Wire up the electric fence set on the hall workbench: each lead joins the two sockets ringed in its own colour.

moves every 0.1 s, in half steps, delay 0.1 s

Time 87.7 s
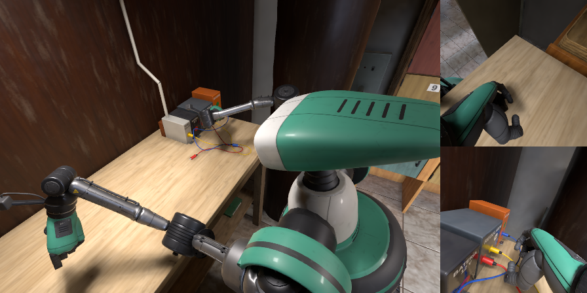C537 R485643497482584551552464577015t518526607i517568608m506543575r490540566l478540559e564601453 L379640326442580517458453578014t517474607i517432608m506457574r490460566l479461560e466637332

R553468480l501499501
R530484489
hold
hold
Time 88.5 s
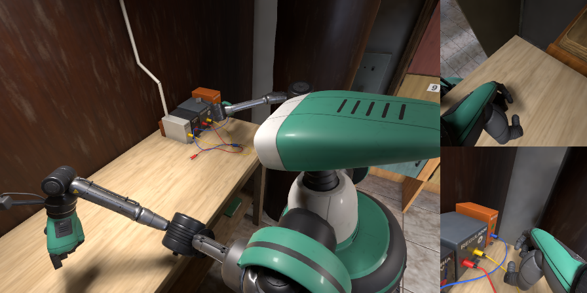C537 R492639495481584550553466578015t518526607i517568608m506543575r490540566l479539560e572600455 L379640326442580517458453578014t517474607i517432608m506457574r490460566l479461560e466637333

B508477501
B511465502
R503508513 B512462502
B510469502
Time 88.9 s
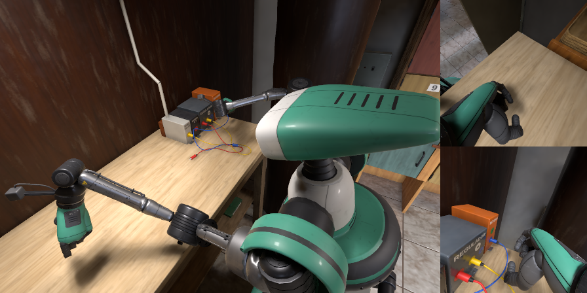C537 R494639505481584550553466578015t518526607i517568608m506543575r490540566l479539560e574600463 L382640336442580517458453578014t517474607i517432608m506457574r490460566l479461560e468637341

B505484501
hold
hold
hold
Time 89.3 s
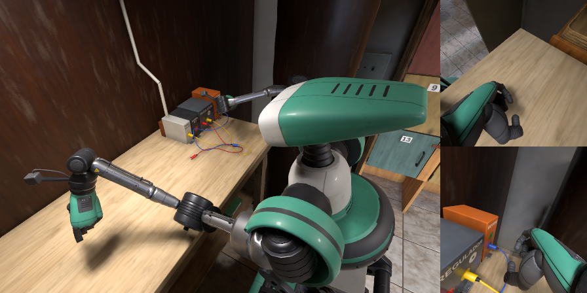C537 R495638510481584550553466578015t518526607i517568608m506543575r490540566l479539560e576600472 L383640341442580516458453577014t517474607i517432608m506457574r490460566l479461560e470637349

hold
hold
hold
hold
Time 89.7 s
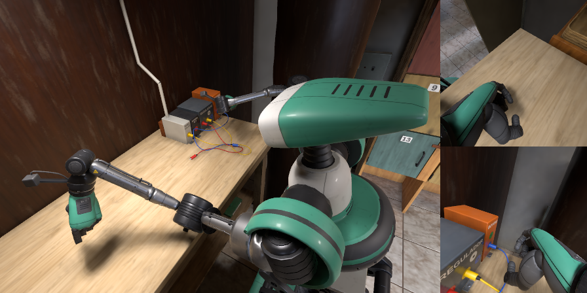C537 R496639511481585550553466578015t518526607i517568608m506543575r490540566l479539560e576600472 L383640342442580516458453578014t517474607i517432608m506457574r490460566l479461560e471637349

hold
hold
R502510490490500503500
R502520477477500506500
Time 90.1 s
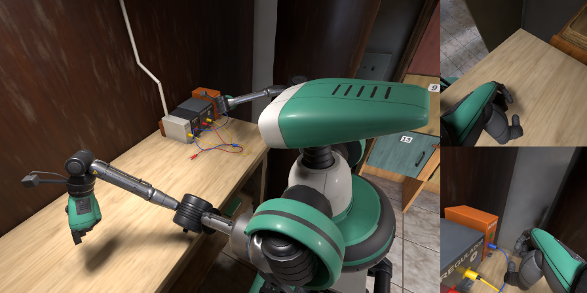C537 R496640510480586547553469579015t518526607i517568608m506543575r490540566l479539560e576600472 L383640342442580516458453578014t517474607i517432608m506457574r490460566l479461560e470637349

R502522465465500511500
R501522457453500513500
R497518453446502516500
R495516450443506516500
